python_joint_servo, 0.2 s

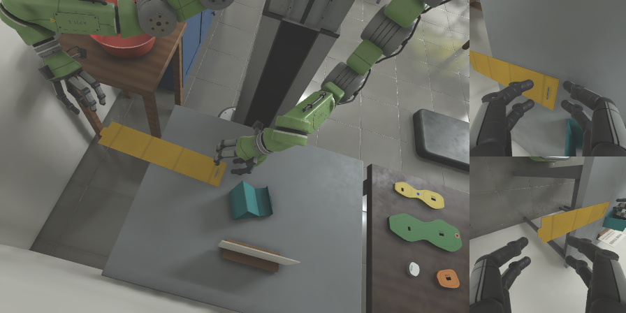R joints 63 31 17 49 101 -153 -72, 412 -550 87, 34 54 -77, 0 82 57, 60, tips 18 -38 147, 18 38 147, -18 38 147, -18 -38 147. L joints -29 -6 33 80 57 -108 -21, 442 -117 46, 7 -48 -88, -2 88 -48, 46, tips 18 31 146, 18 -31 146, -18 -31 146, -18 31 147. Torso joints 725. Base. Camera 789 -137 776, -45 5 -89, -23 96 17
right.servo_j([1.104, 0.545, 0.292, 0.857, 1.764, -2.667, -1.260])
right.gripper.move(0.060)
right.move_thumb(0.018, -0.038, 0.147)
right.move_index(0.018, 0.038, 0.147)
right.move_middle(-0.018, 0.038, 0.147)
right.move_ring(-0.018, -0.038, 0.147)
left.servo_j([-0.513, -0.107, 0.580, 1.401, 0.988, -1.877, -0.363])
left.gripper.move(0.046)
left.move_thumb(0.018, 0.031, 0.146)
left.move_index(0.018, -0.031, 0.146)
left.move_middle(-0.018, -0.031, 0.146)
left.move_ring(-0.018, 0.031, 0.147)
torso.move(0.725)
base.move(0.000, 0.000, 0.000)

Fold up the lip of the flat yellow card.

right.servo_j([1.103, 0.552, 0.284, 0.854, 1.758, -2.661, -1.266])
left.servo_j([-0.553, 0.021, 0.552, 1.268, 0.978, -1.902, -0.365])
